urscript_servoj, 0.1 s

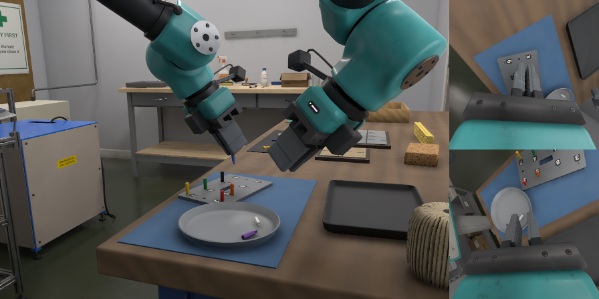R joints -6 51 70 26 66 94, 709 -92 95, -13 67 -73, 97 -5 -22, 14. L joints -14 53 78 -9 26 0, 805 68 77, 41 -34 -85, -34 -92 20, 4. Camera 249 -349 224, 77 60 -22, 62 -79 -2
servoj([-0.1133, 0.8957, 1.2298, 0.4476, 1.1517, 1.6361]) # right
rq_move(218) # right
servoj([-0.2384, 0.9217, 1.3609, -0.1651, 0.4487, -0.0075]) # left
rq_move(243) # left

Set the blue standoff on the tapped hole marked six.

servoj([-0.1146, 0.8963, 1.2300, 0.4472, 1.1515, 1.6507]) # right
rq_move(219) # right
servoj([-0.2189, 0.9643, 1.3304, -0.3727, 0.4411, -0.0289]) # left
rq_move(255) # left
